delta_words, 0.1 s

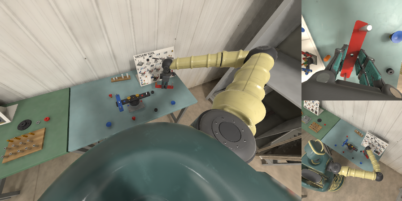R 126 706 632, 0 100 1, -8 1 -100, 32. Base. Head -33 57. Camera 804, 0 84 55, 100 0 0

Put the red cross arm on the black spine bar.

R left 44 up 26 near 24 cw 17 close 31 B500500500 E500500
